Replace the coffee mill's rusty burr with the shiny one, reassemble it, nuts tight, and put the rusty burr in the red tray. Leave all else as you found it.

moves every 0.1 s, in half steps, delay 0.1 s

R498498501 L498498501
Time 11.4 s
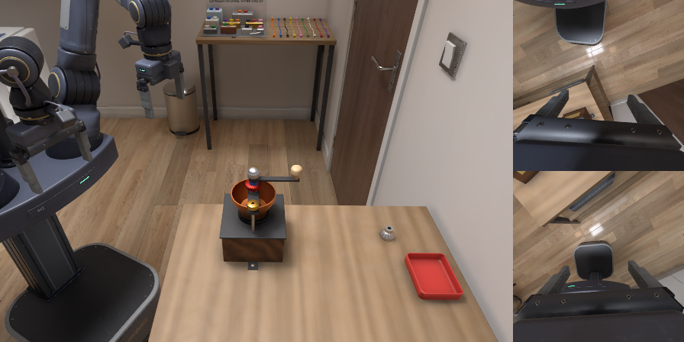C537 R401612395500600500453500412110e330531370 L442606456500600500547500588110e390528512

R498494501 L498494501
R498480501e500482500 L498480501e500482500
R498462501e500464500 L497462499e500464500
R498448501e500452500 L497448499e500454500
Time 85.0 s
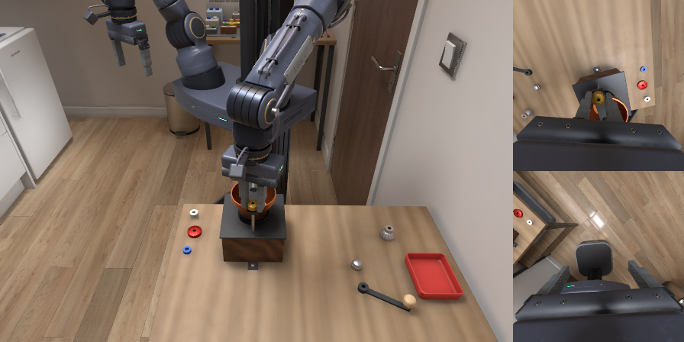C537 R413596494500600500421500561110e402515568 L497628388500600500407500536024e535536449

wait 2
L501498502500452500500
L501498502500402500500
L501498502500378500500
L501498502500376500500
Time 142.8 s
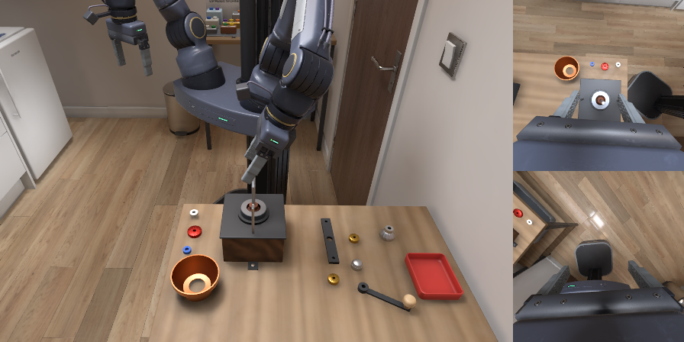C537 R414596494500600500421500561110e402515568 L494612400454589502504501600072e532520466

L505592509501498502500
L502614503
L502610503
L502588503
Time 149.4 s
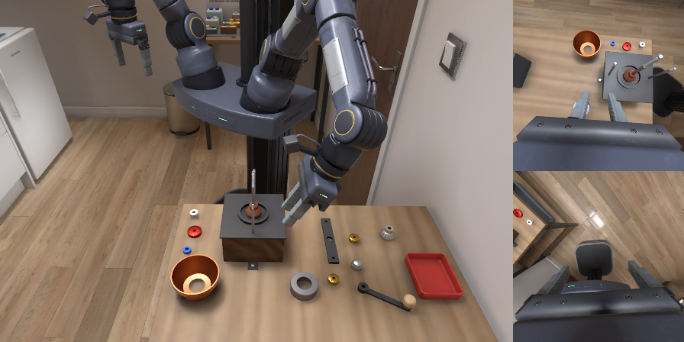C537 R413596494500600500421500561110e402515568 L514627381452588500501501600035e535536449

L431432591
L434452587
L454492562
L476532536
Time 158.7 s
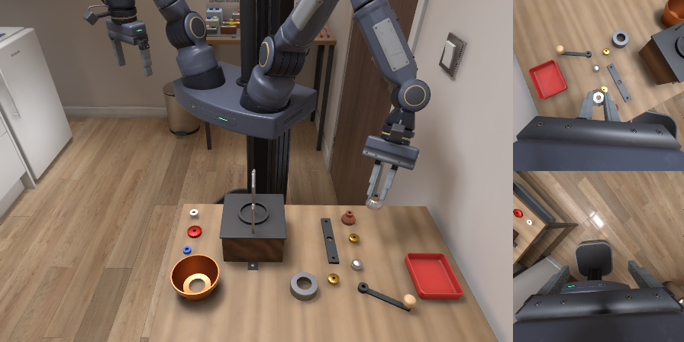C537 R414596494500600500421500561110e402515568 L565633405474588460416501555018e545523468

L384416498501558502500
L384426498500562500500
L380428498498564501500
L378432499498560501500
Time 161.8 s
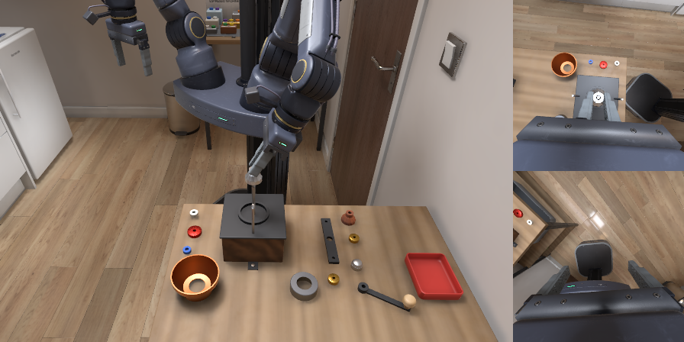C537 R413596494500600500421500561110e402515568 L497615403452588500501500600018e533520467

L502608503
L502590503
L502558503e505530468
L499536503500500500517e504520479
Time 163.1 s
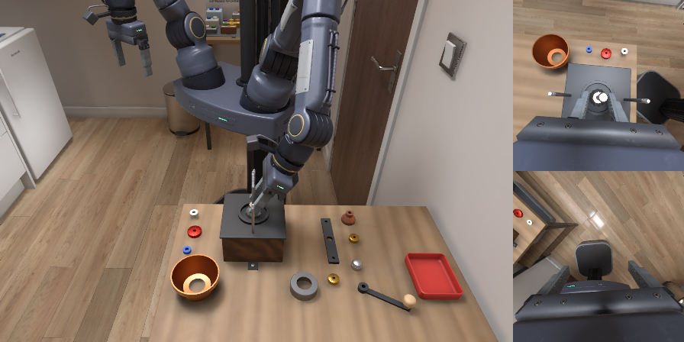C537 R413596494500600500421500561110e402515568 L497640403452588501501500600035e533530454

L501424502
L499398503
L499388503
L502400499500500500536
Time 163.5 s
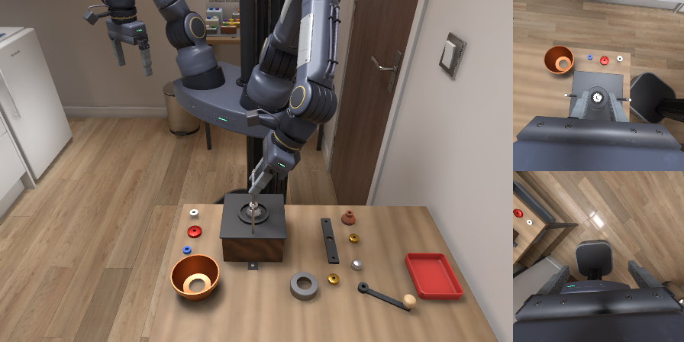C537 R414596494500600500421500561110e402515568 L497627403452588501501500600035e533524462

L513428486
L525464468
L546504443
L562536422
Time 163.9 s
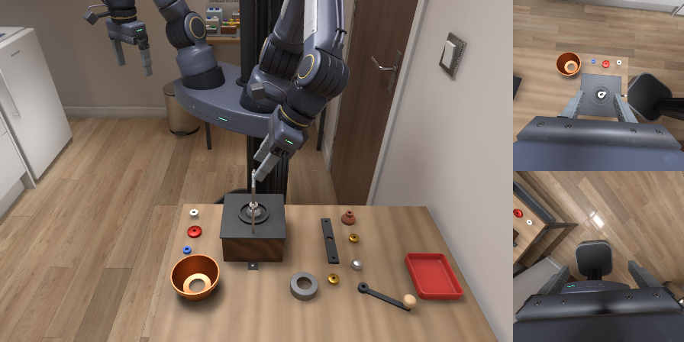C537 R413596494500600500421500561110e402515568 L501612398452588501501500600064e534520467

L567560415
L566576418
L561588425
L555600431
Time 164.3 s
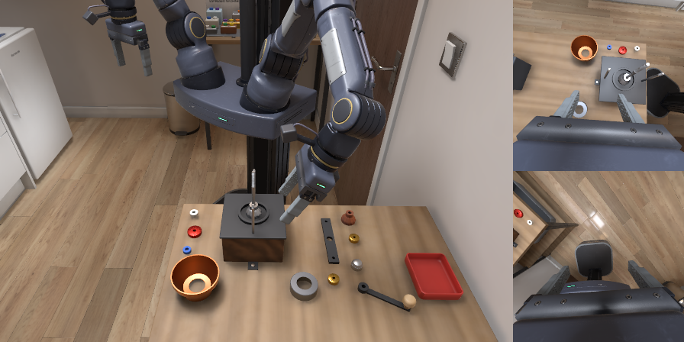C537 R413596493500600500421500561110e402515568 L513623383452588501501499600071e534533451

L545608441
L535610456
L523598471
L513580486
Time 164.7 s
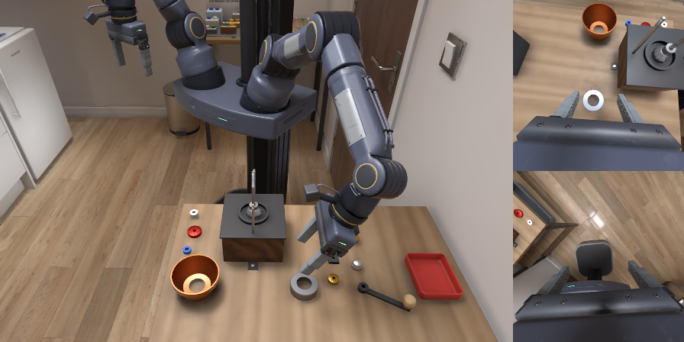C537 R414596493500600500421500561110e402515568 L524647369452587501502499600071e537555437

L504552495
L500532500
L500512500
hold
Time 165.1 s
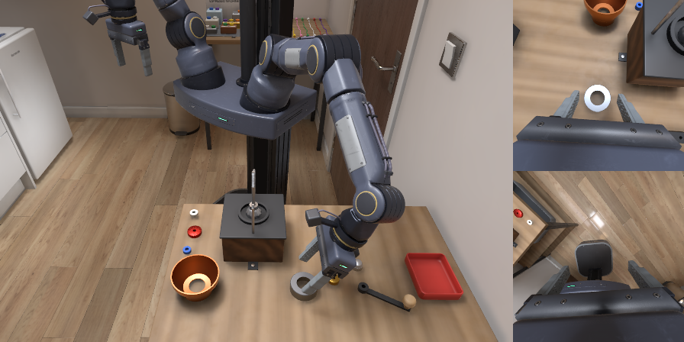C537 R414596494500600500421500561110e402515568 L525657368452588501501500600071e538565433

hold
hold
L499518503
L499536503
L499540503
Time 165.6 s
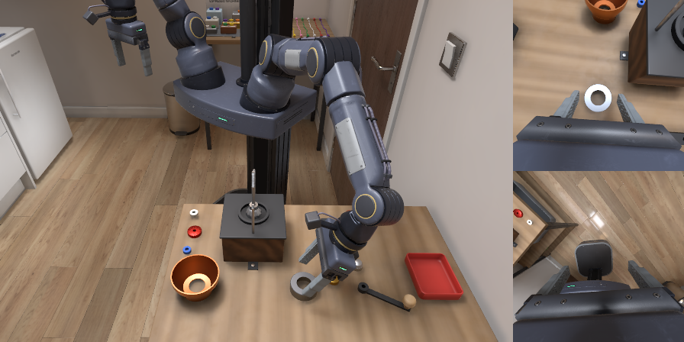C537 R414596494500600500421500561110e402515568 L525659368452588501501500600071e538566432

L499528503499500498500
L499514503
L499504503
hold
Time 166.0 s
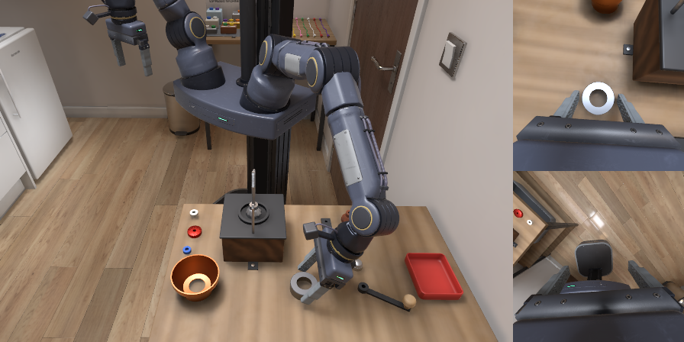C537 R414596494500600500421500561110e402515568 L525666368452588501501500600071e538570431

L499498503500500500480
hold
hold
hold
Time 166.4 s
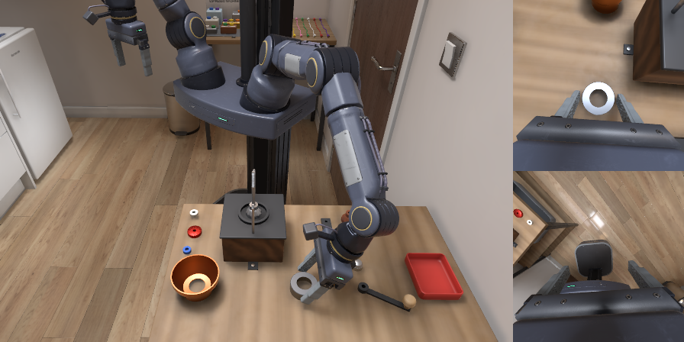C537 R414596494500600500421500561110e402515568 L525666368452588501501500600061e538571431

hold
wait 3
L499480503
L499458503
L497420506
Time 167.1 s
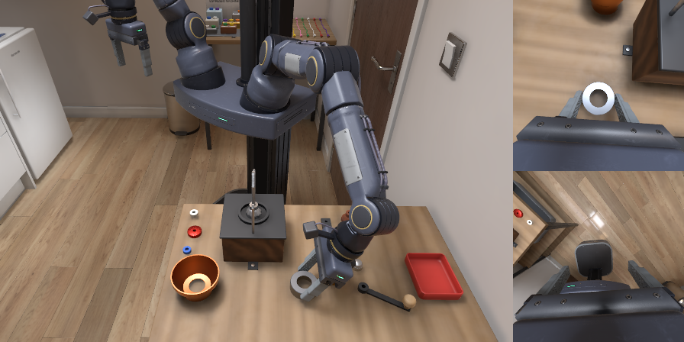C537 R414596493500600500421500561110e402515568 L525664368452588501501500600060e538570431

L492390514
L482374526
L471370539
L463376553
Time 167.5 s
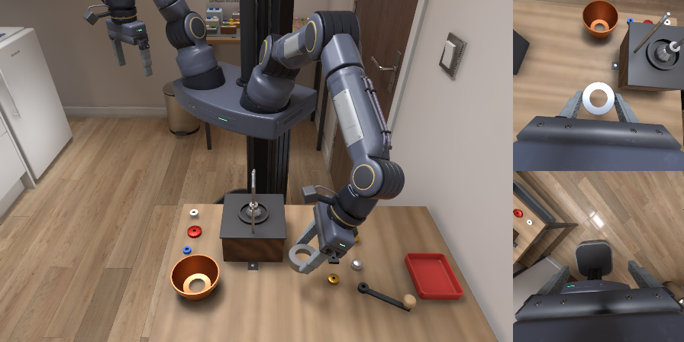C537 R414596494500600500421500561110e402515568 L522643371452588500501500600060e537554437

L455382559
L447390570
L442398578
L436410583
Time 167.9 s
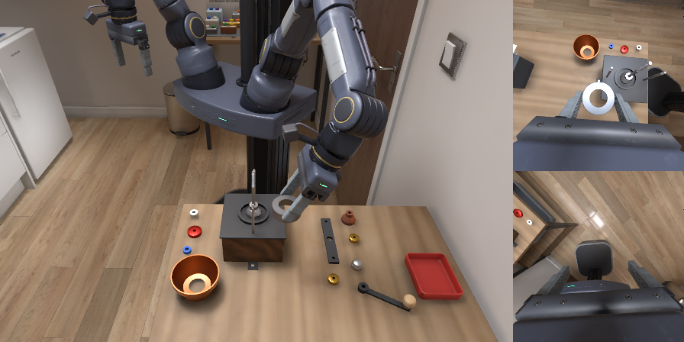C537 R414596494500600500421500561110e402515568 L512620384453588500501500600060e534533451

L434422587
L441450579
L453478565
L471520539
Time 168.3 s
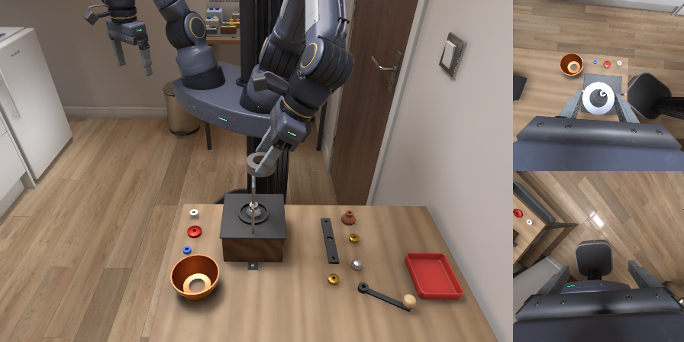C537 R413596494500600500421500561110e402515568 L500606400453588500501500600060e533519468

L487556518
L497592504
L501614502
L502606503e500540443
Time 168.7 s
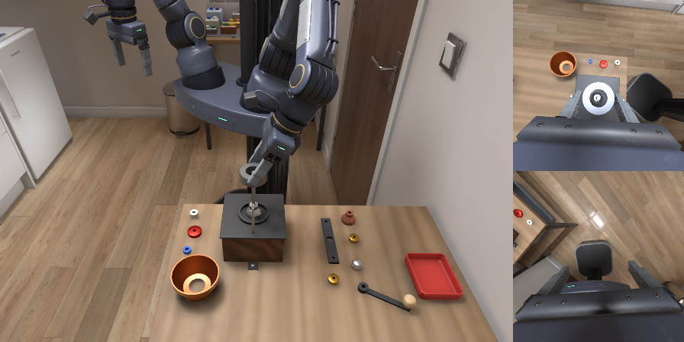C537 R413596494500600500421500561110e402515568 L497617403452588501501500600060e532520466

L502584503
L501552502
L499528503
L499510503
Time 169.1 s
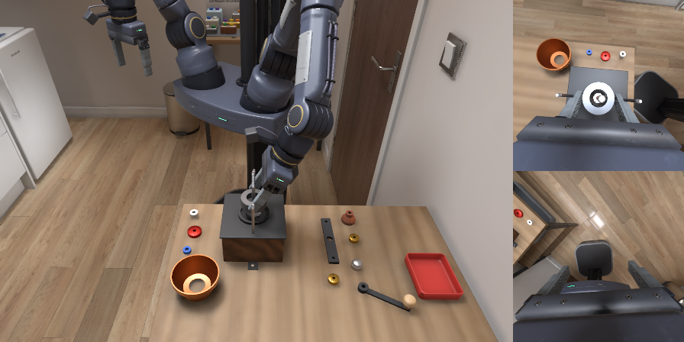C537 R414596493500600500421500561110e402515568 L497637403452588501501500600060e532527456

hold
hold
hold
L501512502
L501526502
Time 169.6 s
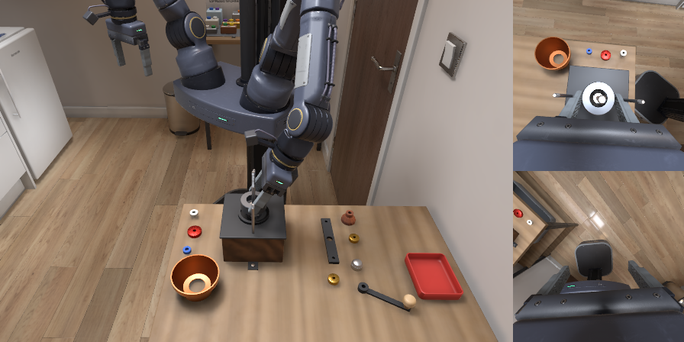C537 R414596494500600500421500561110e402515568 L497638403452588501501500600060e532528455

L501528502
L501520502
L500510504
hold
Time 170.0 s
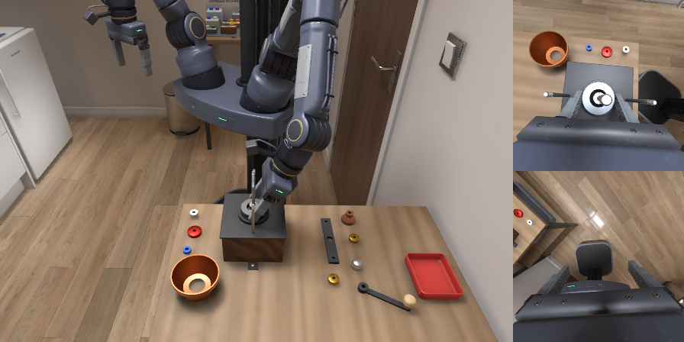C537 R414596493500600500421500561110e402515568 L497644403452588501501500600060e532531452

hold
L499498503500500500512
hold
hold
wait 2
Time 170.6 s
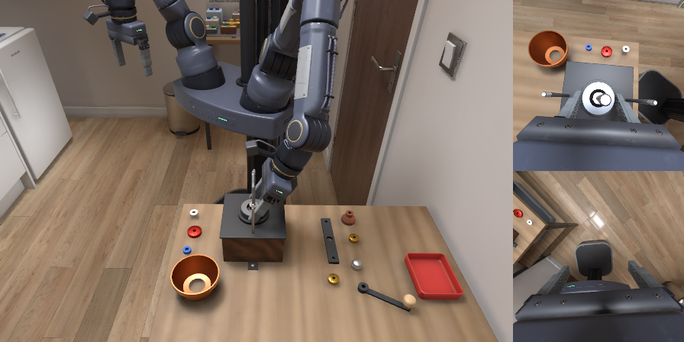C537 R414596494500600500421500561110e402515568 L497644403452588501501500600069e532531452

hold
L501490502
L501474502
L501442502
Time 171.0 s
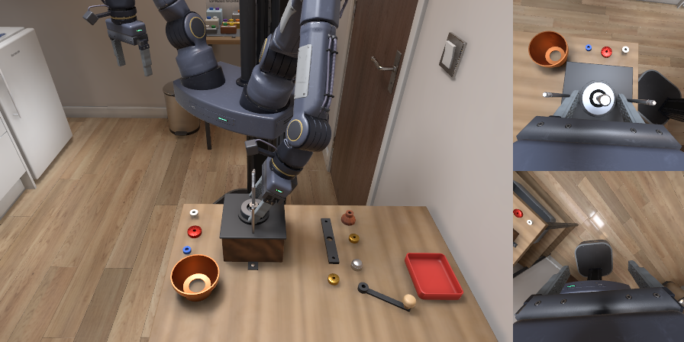C537 R413596494500600500421500561110e402515568 L497643403452588501501500600072e532531452

L499408503
L499388503
L499386503
L497408499
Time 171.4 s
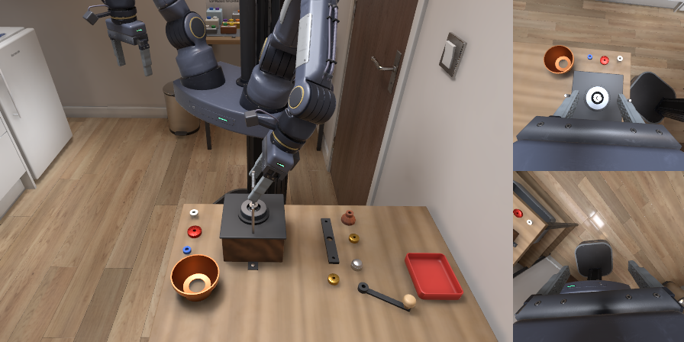C537 R414596494500600500421500561110e402515568 L497624403452588500501500600072e532524461

L494444494
L481480478500506496538
L460510456500514491500
L439534435498524485500
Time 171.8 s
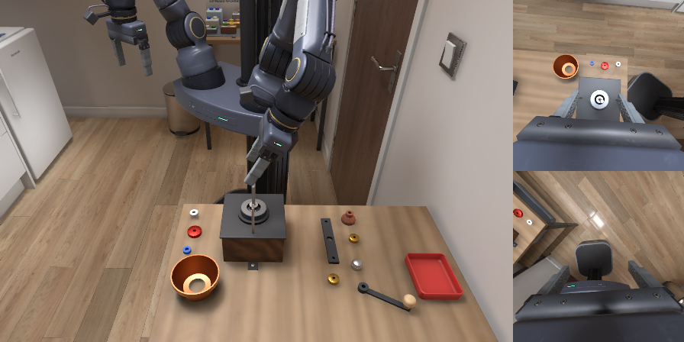C537 R414596494500600500421500561110e402515568 L494614400454589502504500600072e532520466

L427552422497534479500
L425562418493544474500
L427574417490552469500
L433584425484556468500
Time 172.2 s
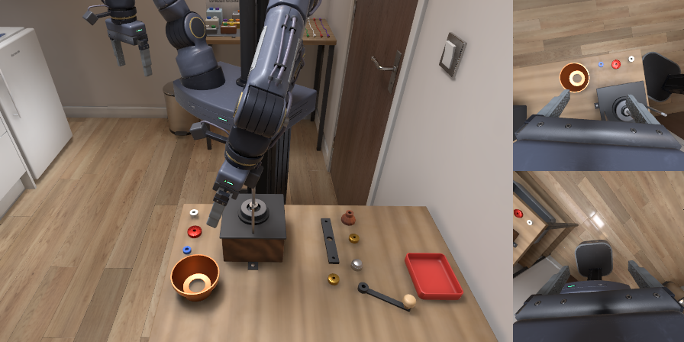C537 R413596493500600500421500561110e402515568 L480626383471595509530500595110e518533448

L440592433483554469500
L455590447481548474500
L469584465484540479500
L486562483486528487500
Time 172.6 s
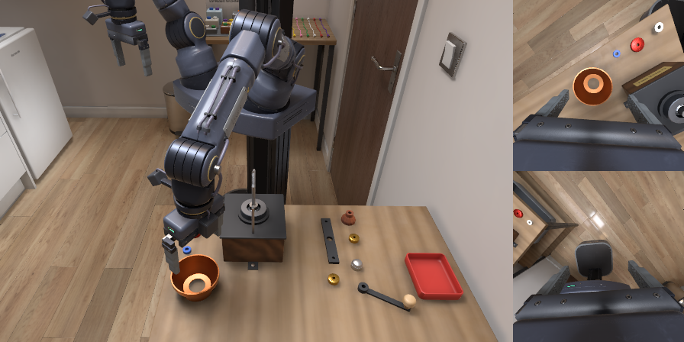C537 R413596493500600500421500561110e402515568 L468644370494600505562499578110e499555436

L494542494491518491500
L500522500494510497500
L500506500497504499500
hold
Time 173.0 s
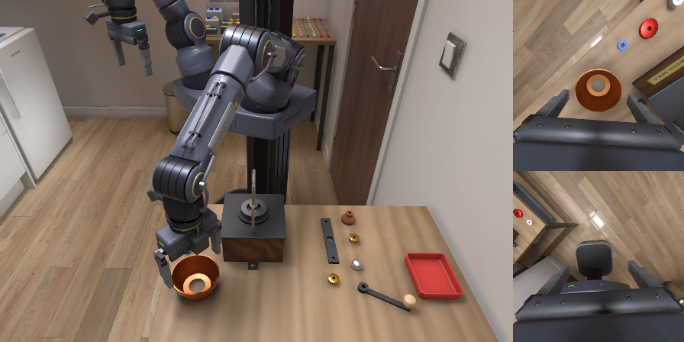C537 R413596494500600500421500561110e402515568 L467652368500600500571500570110e494561435

L501498502
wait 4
L503498501
hold
hold
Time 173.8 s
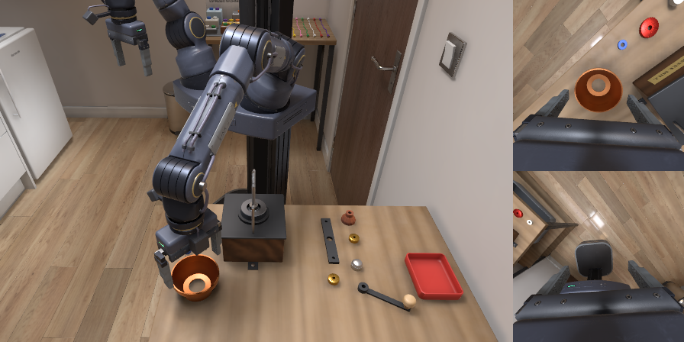C537 R413596494500600500421500561110e402515568 L467652368500600500571500570110e494561435

hold
L500516504
L500532504
L500538504
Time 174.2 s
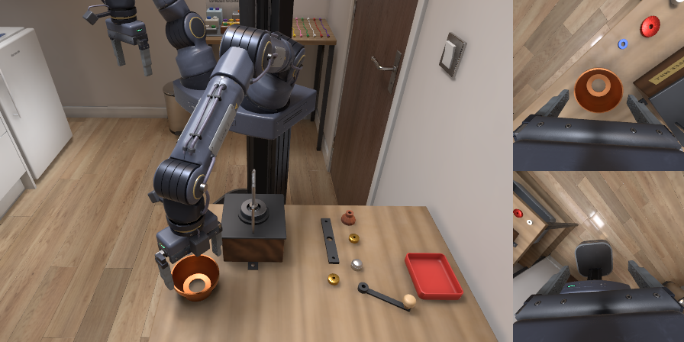C537 R413596494500600500421500561110e402515568 L467655368500600500571500570110e494562435

L501528502
L501514502
L499504503
hold
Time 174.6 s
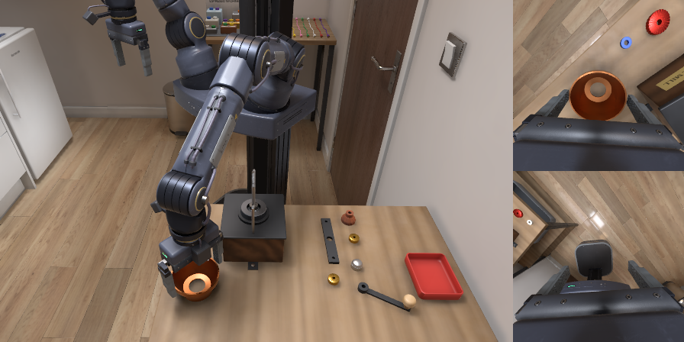C537 R413596494500600500421500561110e402515568 L467660368500600500571500570110e493565433

L499498503500500500483
hold
hold
hold
hold
